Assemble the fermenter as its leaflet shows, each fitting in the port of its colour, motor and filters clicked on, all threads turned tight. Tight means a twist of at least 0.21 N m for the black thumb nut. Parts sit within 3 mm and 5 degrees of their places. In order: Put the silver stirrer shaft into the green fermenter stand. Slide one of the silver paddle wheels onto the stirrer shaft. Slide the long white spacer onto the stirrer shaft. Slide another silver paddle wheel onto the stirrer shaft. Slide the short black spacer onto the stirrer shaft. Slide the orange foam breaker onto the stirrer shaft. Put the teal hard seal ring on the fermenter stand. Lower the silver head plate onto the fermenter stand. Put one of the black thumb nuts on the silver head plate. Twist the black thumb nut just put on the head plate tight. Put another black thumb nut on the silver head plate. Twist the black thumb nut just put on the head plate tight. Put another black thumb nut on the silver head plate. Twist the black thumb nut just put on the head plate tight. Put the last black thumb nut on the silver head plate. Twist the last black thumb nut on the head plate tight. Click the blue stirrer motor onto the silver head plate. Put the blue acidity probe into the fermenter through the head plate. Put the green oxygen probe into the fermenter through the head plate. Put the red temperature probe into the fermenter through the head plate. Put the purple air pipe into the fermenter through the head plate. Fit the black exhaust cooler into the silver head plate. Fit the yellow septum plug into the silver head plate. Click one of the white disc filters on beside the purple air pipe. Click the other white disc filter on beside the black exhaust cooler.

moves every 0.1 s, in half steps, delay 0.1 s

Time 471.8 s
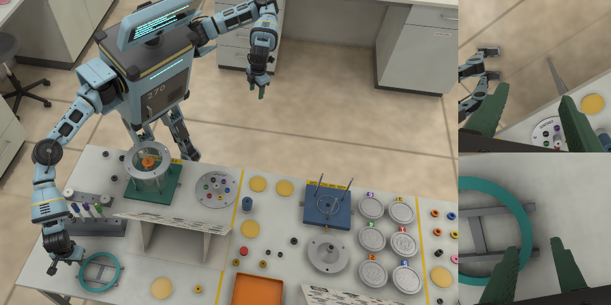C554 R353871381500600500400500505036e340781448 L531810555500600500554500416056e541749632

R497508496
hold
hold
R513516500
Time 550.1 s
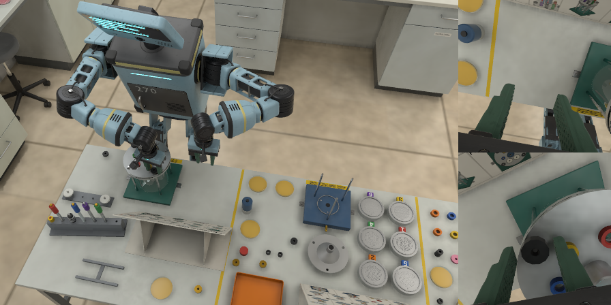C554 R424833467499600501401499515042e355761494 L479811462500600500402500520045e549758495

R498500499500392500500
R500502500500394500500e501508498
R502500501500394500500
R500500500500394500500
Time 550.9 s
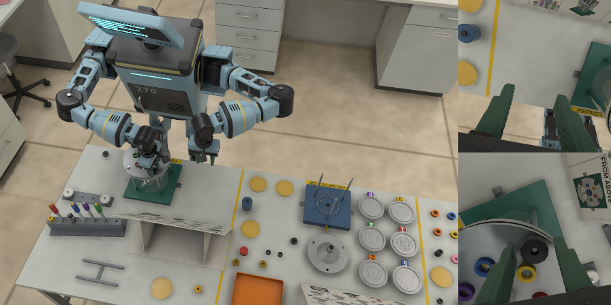C554 R424833467498600500489500401042e354766493 L479811462500600500402500520045e549758495

R500500500500392500500
R501500498500392500500
R500500500500394500500e498504499
R500500500501394498500
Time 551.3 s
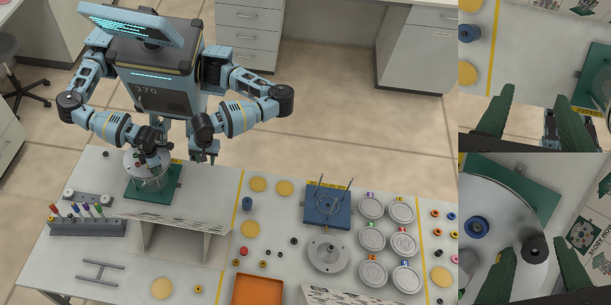C554 R424833467498600500564501424042e353767493 L479811462500600500402500520045e549758495

R500500500501394498500
R500500500500392500500e500502500
R500500500500392500500
R500500500500394500500
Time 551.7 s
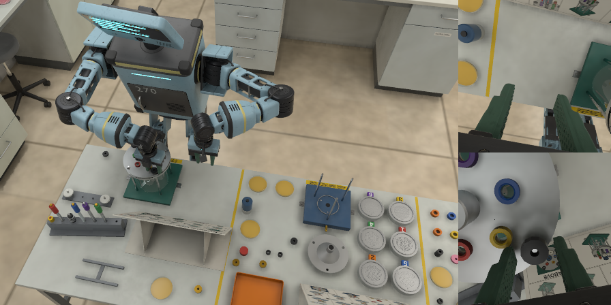C554 R424833467499600499600501494042e353768493 L479811462500600500402500520045e549758495

R500504500500402500500e498506499
R500504500500438500500
R500506500500478500500
hold
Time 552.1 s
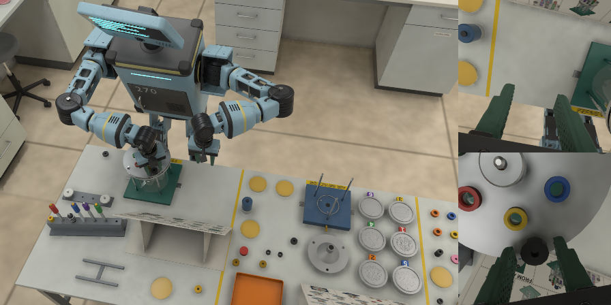C554 R424833467499600499587501549042e353769493 L479811462500600500402500520045e549758495

hold
R500500500500500500477
hold
hold
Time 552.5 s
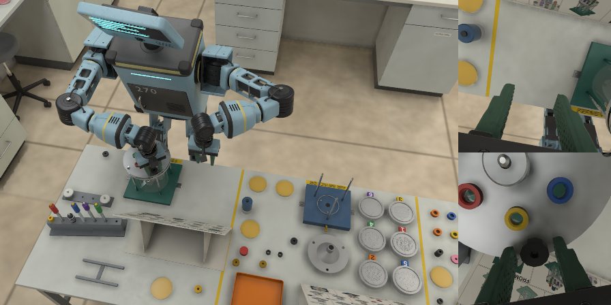C554 R424834467499600499587501549029e353769493 L479811462500600500402500520045e549758495

hold
R500500500500508500500
R500500500500546500500
R500500500500586500500e502494501
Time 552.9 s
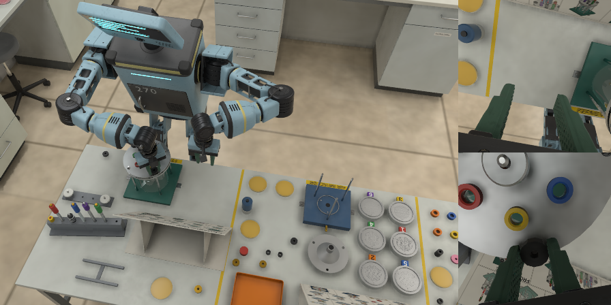C554 R424834467499600499590501543028e353769493 L479811462500600500402500520045e549758495

R500500500500604500500
R500500500500606500500
R500500500500608500500e503492499
R500500500499608502500
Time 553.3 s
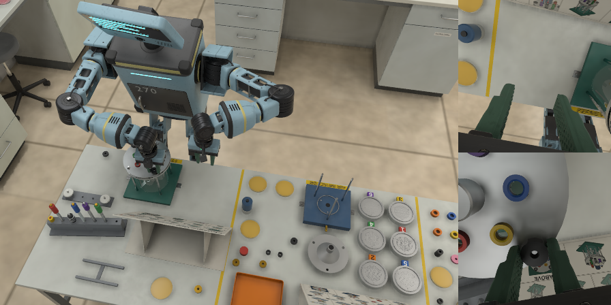C554 R424834467499600500598501478028e353769493 L479811462500600500402500520045e549758495

R500500500499606502500
R500500500500608500500e502494501
R500500500500608500500
R500500500499606502500
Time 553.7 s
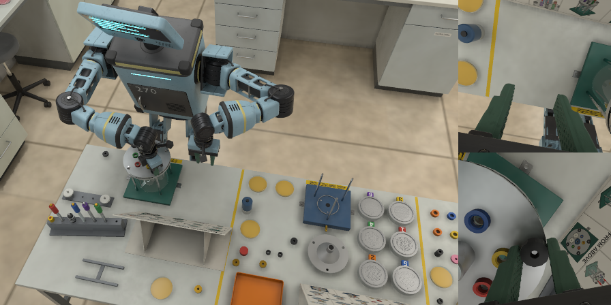C554 R424834467499600500542501409028e354767493 L479811462500600500402500520045e549758495

R500500500499608502500e504490500
R500500500499608502500
R500500500499606502500
R500500500500608500500e502490501
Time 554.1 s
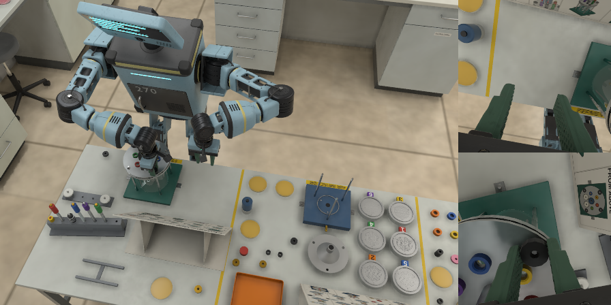C554 R424834467498600500473500404028e354766493 L479811462500600500402500520045e549758495

R500500500500610500500
R500500500499608502500
R500500500499608502500e502488501
R500500500499606502500
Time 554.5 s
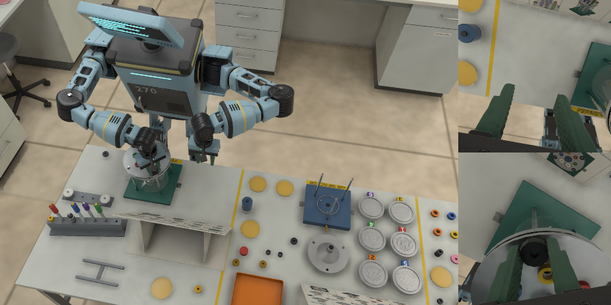C554 R424834467499600501411499454028e354764493 L479811462500600500402500520045e549758495

R500500500499608502500e504486502
R500498500499608502500
R500498500499608502500e504484502
R500498500499606502500
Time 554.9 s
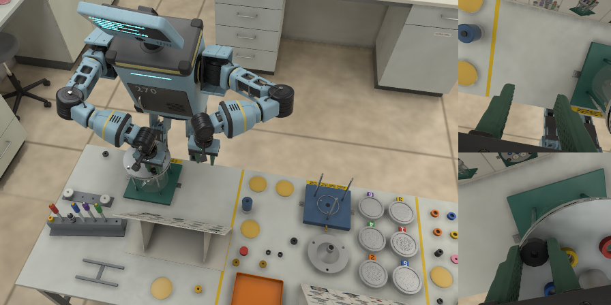C554 R424834467500600501409499542028e355761493 L479811462500600500402500520045e549758495

R500498500499606502500e505484503
R500498500499608502500
R500498500499608502500e507482503
R500498500500600500500
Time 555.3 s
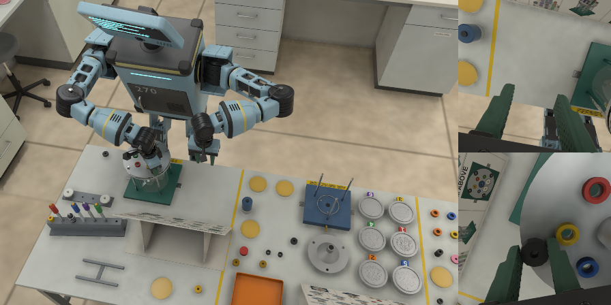C554 R424834467500600500468500595028e356758494 L479811462500600500402500520045e549757495

R500498500500562500500
R500498500500522500500
hold
hold
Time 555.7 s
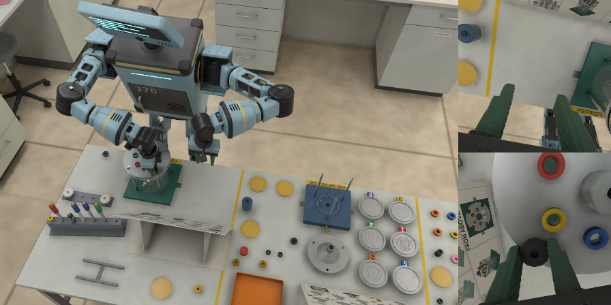C554 R424834467500600500505500600028e356757494 L479811462500600500402500520045e549757495

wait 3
R500496500
hold
hold
R500492500500500500514
R500488500500492500500
R500494500502454501500e500498500
R500500500502414501500
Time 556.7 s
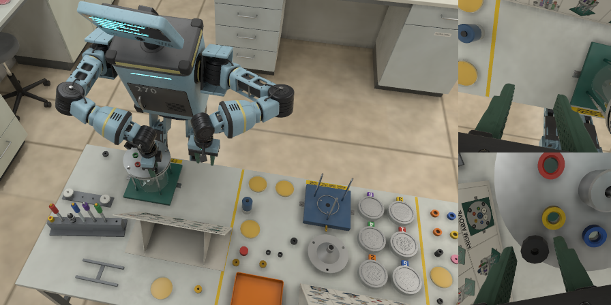C554 R424832467500600500498500600042e356756494 L479811462500600500402500520045e549758495

R500502500500394500500
R499500502500392500500e495514497
R499500502500390500500
R500500500500390500500e498512499
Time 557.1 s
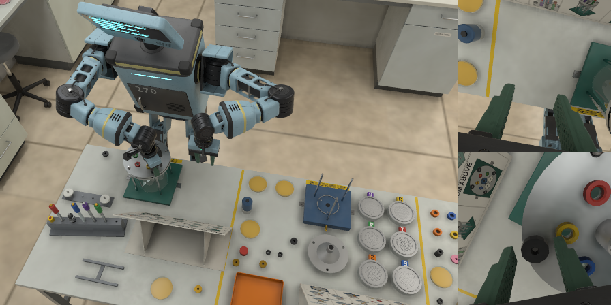C554 R424832467499600500436499577042e355759494 L479811462500600500402500520045e549758495

R500500500500390500500
R500500500503392499500
R500502500502392501500e501510498
R500500500500392500500
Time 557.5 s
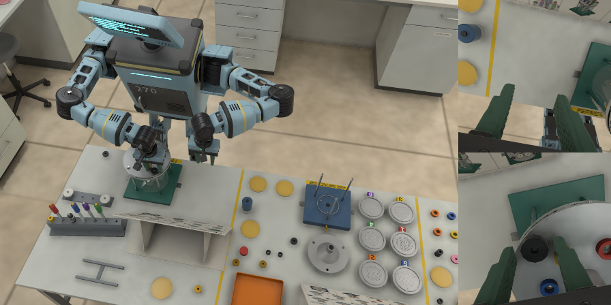C554 R424832467499600501400499495042e354763493 L479811462500600500402500520045e549758495

R500500500500390500500
R500502500501390498500e498508499
R500500500501392498500
R500500500500392500500
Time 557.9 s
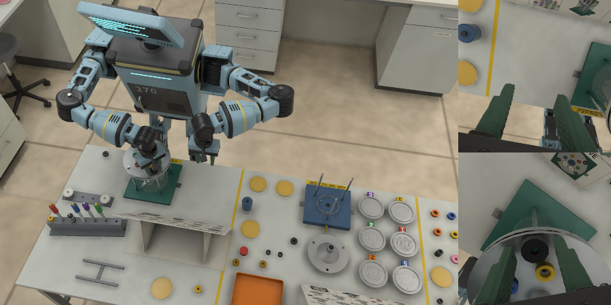C554 R424832467499600501436500423042e354765493 L479811462500600500402500520045e549758495

R500500500500392500500e500506500
R500500500500392500500
R500498500500390500500
R500500500500390500500e498506499
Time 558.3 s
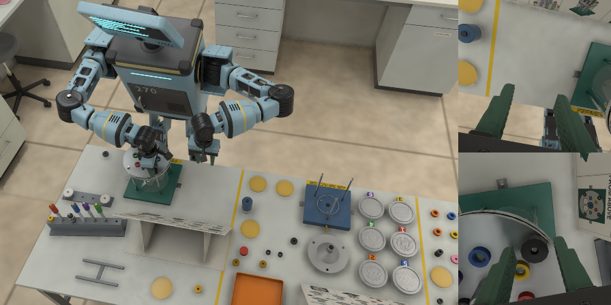C554 R424832467498600500502500400042e354766493 L479811462500600500402500520045e549757495

R500500500500392500500
R500500500500392500500
R500500500501392498500e498504499
R500500500501390498500
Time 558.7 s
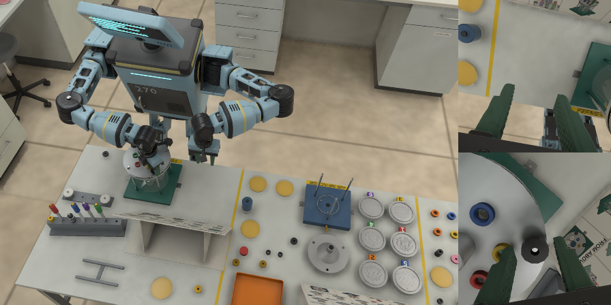C554 R424832467498600500581501441042e353768493 L479811462500600500402500520045e549758495

R500500500500390500500
R500500500500392500500e500502500
R500500500500390500500
R500500500500390500500
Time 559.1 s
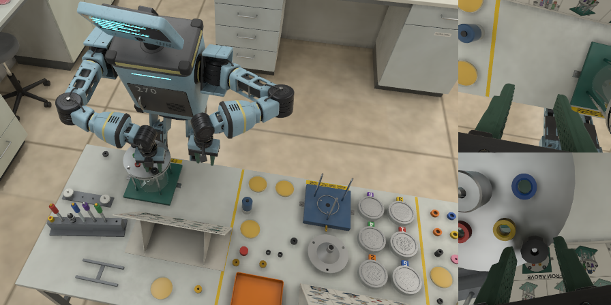C554 R424832467499600500598501520042e353769493 L479811462500600500402500520045e549758495

R500502500501392498500e498506499
R500502500501398498500
R500504500500438500500
R500506500500478500500
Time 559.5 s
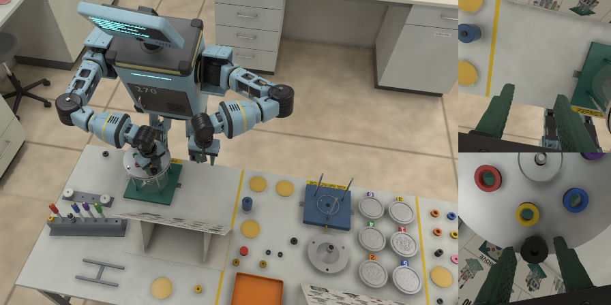C554 R424833467499600500562501578042e352770493 L479811462500600500402500520045e549758495

hold
hold
R500500500500500500477
hold
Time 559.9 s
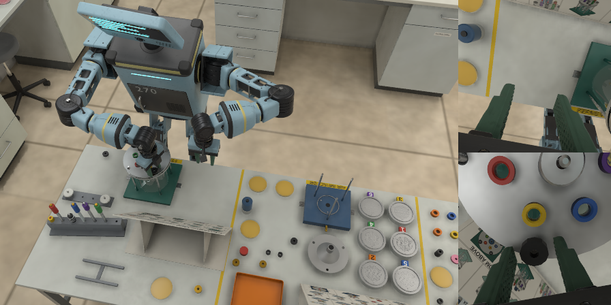C554 R424833467499600500554500584042e352771493 L479811462500600500402500520045e549758495

hold
hold
R500500500500508500500
R500500500500546500500
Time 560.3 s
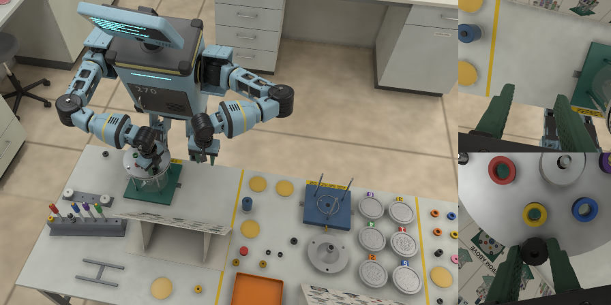C554 R424833467499600500554501584028e352771493 L479811462500600500402500520045e549758495

R500500500500588500500e502492501
R500500500499606502500
R500500500499608502500
R500500500499608502500e503494499
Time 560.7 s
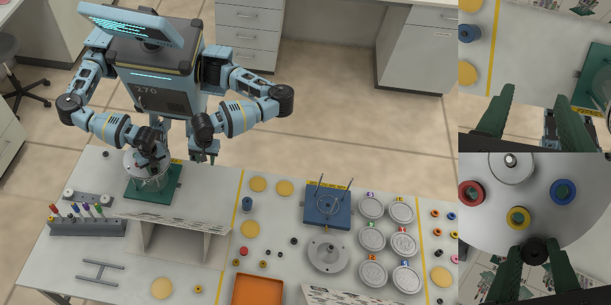C554 R424833467499600500590501544028e353770493 L479811462500600500402500520045e549757495

R500500500499608502500
R500500500499610502500
R500500500499610502500e504492500
R500500500499608502500
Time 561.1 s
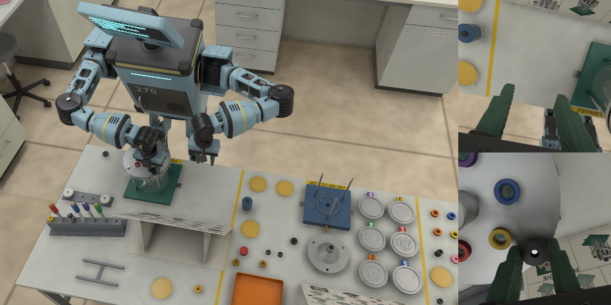C554 R424833467499600500589501455028e353769493 L479811462500600500402500520045e549758495

R500500500499608502500e504490500
R500500500501608503500
R500500500501608503500
R500500500500610500500e502492501
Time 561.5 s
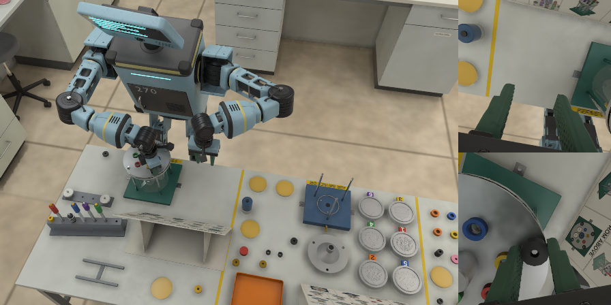C554 R424833467498600500528500404028e354768493 L479811462500600500402500520045e549758495

R500500500500608500500
R499500502500608500500
R499500502500608500500e502490501
R499500502502608501500
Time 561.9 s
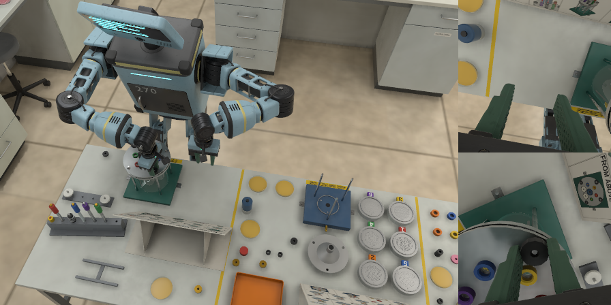C554 R424834467499600500458500409028e354767493 L479811462500600500402500520045e549758495

R499500502499610502500
R499498502499608502500e502490501
R499498502500608500500
R499498502500610500500e504486500
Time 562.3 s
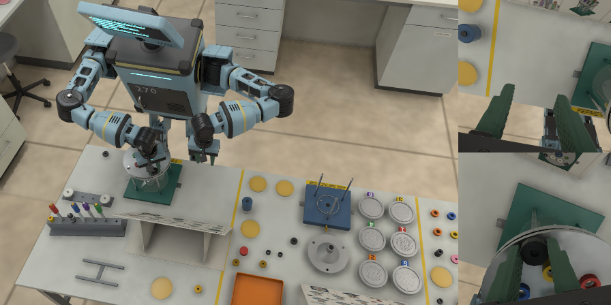C554 R424834467499600500402499478028e354764493 L479811461500600500402500520045e549757495

R500498500502610501500
R502498501500608500500
R502498501499610502500e504484502
R502498501499608502500
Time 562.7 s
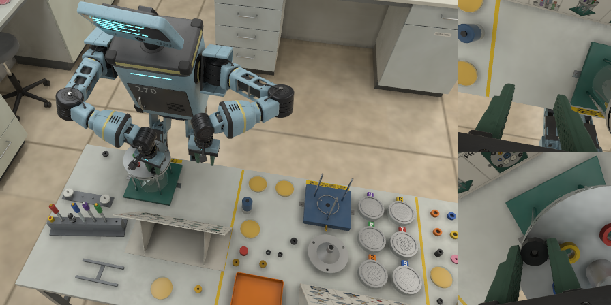C554 R424834467500600501418499557028e354762493 L479811462500600500402500520045e549758495

R502498501499608502500e505482503
R500498500500608500500
R502498501500602500500
R502498501500564500500e504488502
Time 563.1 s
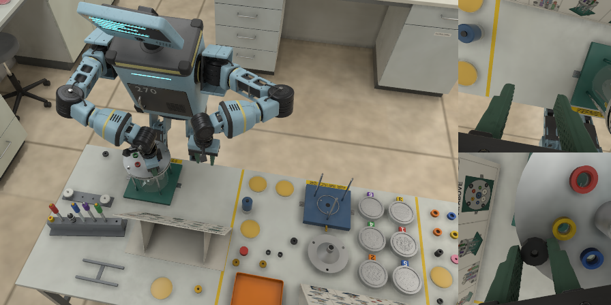C554 R424834467499600500485500599028e355759494 L479811462500600500402500520045e549758495

hold
hold
hold
R502494501500500500514
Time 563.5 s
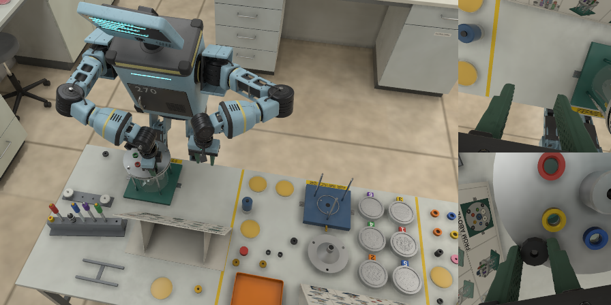C554 R424834467499600500504500600028e355758494 L479811462500600500402500520045e549758495

R502490501500492500500
R500492500500454500500
R498498499500414500500
R498502499500396500500e496512498
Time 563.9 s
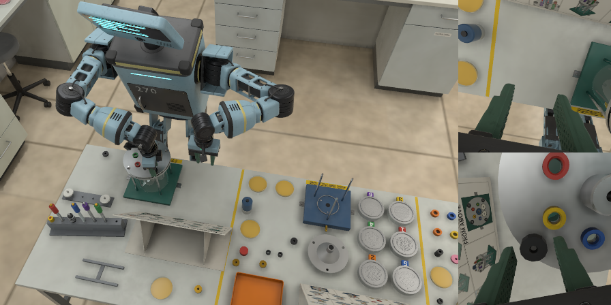C554 R424832467500600500489500599042e355758494 L479811462500600500402500520045e549758495

R498502499500392500500
R500500500502392501500
R500500500502390501500e498512499
R500500500500390500500
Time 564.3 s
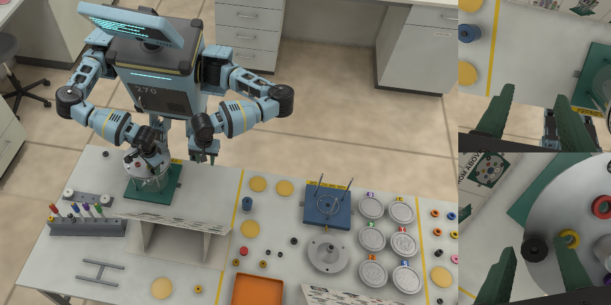C554 R424832467499600501421499562042e354762493 L479811462500600500402500520045e549758495

R500500500501390498500
R499502502501392498500e498510499
R500500500500392500500
R500500500500390500500
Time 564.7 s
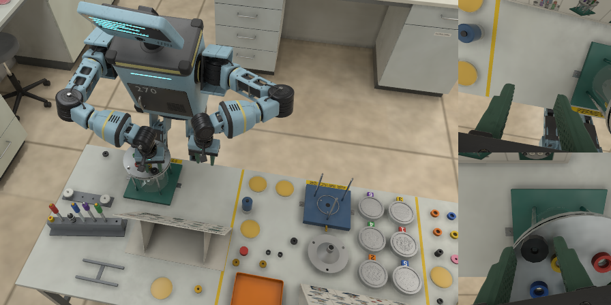C554 R424832467499600501403499474042e354764493 L479811462500600500402500520045e549757495

R500502500500390500500e501508498
R500500500500392500500
R500498500500392500500
R500500500500390500500e500504500
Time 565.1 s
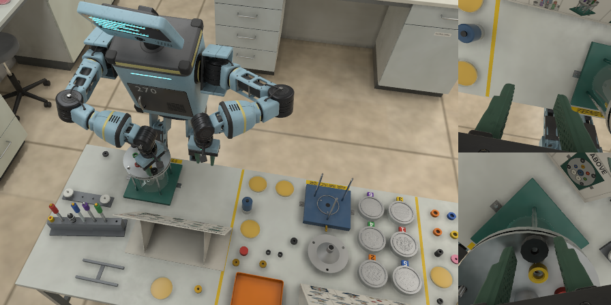C554 R424832467498600501453500412042e354767493 L479811462500600500402500520045e549758495

R500500500500390500500
R500500500500392500500
R500502500502392501500e498506499
R500500500500390500500
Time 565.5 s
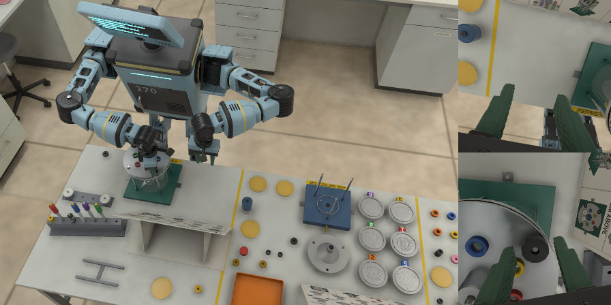C554 R424832467498600500523500403042e353767493 L479811462500600500402500520045e549757495

R500498500500390500500
R500498500501390498500e497502501
R500500500501392498500
R500500500500392500500
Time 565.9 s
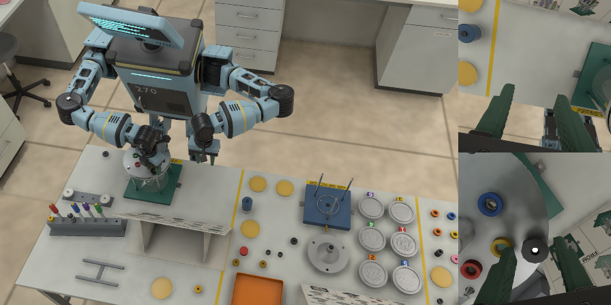C554 R424832467499600500592501460042e353769493 L479811462500600500402500520045e549757495

R500502500500390500500e500504500
R501500498500390500500
R500500500500392500500
R500502500501392498500e498504499
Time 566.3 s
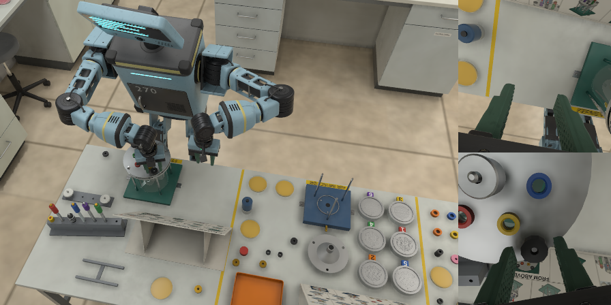C554 R424832467499600499595502531042e353769493 L479811462500600500402500520045e549757495

R500502500501400498500
R498504499500436500500
R500506500500476500500
hold
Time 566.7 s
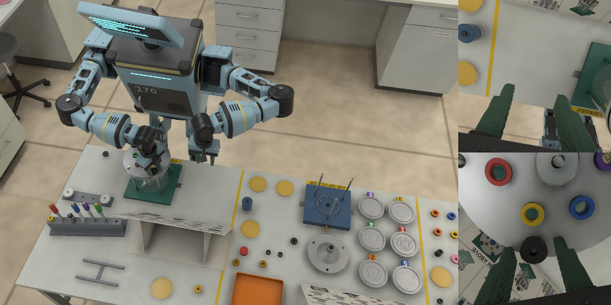C554 R424833467499600500555501584042e352771493 L479811462500600500402500520045e549758495

hold
R500500500500502500477
hold
hold
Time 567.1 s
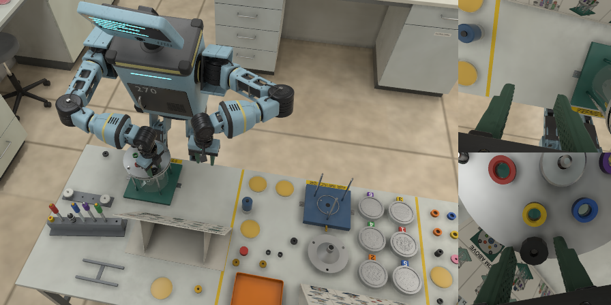C554 R424833467499600500553501585034e352771493 L479811462500600500402500520045e549758495

hold
R500500500500508500500
R500500500500546500500
R500500500500586500500e503494499
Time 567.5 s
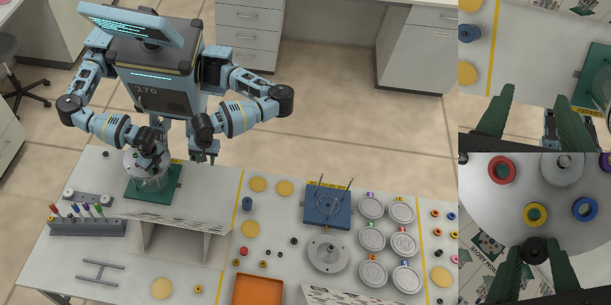C554 R424833467499600500559501581028e352771493 L479811462500600500402500520045e549758495

R500500500500604500500
R500500500499608502500
R500500500499610502500e503494499
R500500500499608502500
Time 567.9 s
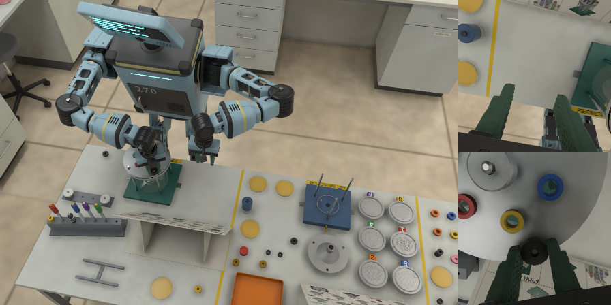C554 R424833467499600500599501516028e353770493 L479811462500600500402500520045e549758495

R500500500499610502500
R500500500499610502500e504492502
R500500500499610502500
R499500502499610502500
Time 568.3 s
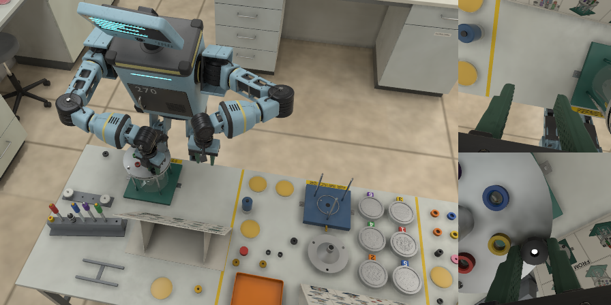C554 R424833467499600499579501439028e353769493 L479810462500600500402500520045e549757495

R499500502502608501500e503492499
R499500502502608501500
R499500502499608502500
R499500502499610502500e504492500
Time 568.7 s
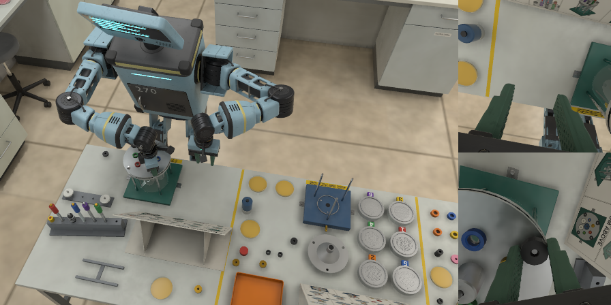C554 R424834467498600500509500400028e353768493 L479811462500600500402500520045e549758495

R499500502500610500500
R499498502500610500500
R499498502500608500500e502492501
R499498502500608500500
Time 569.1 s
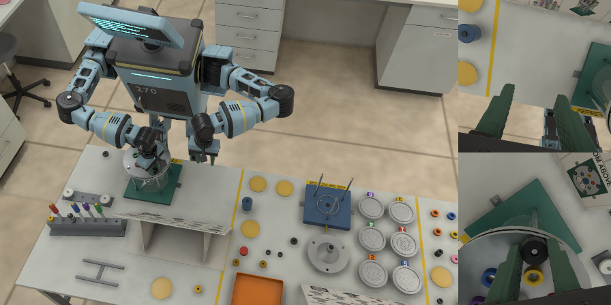C554 R424834467499600500433499426028e353767493 L479811461500600500402500520045e549758495

R499498502500608500500e504488500
R499498502500608500500
R499498502499610502500
R499498502499608502500e504488500
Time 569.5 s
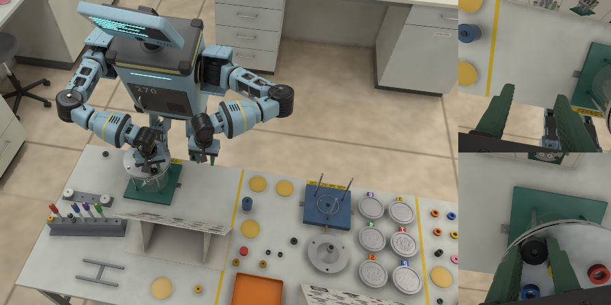C554 R424834467499600501401499488028e354765493 L479811462500600500402500520045e549758495

R502498501500610500500
R502498501500610500500e504486502
R500498500500610500500
R500498500500610500500
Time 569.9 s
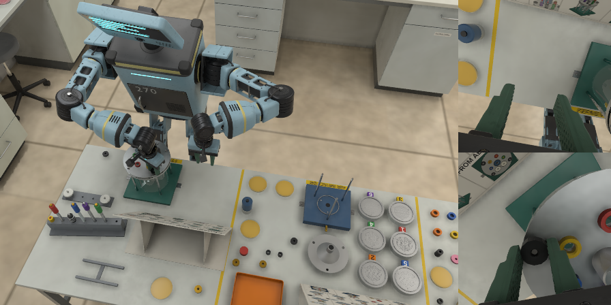C554 R424834467500600500431500572028e354762493 L479811462500600500402500520045e549757495

R500498500500610500500e504484500
R500498500500600500500
R500498500500562500500
R500498500500522500500
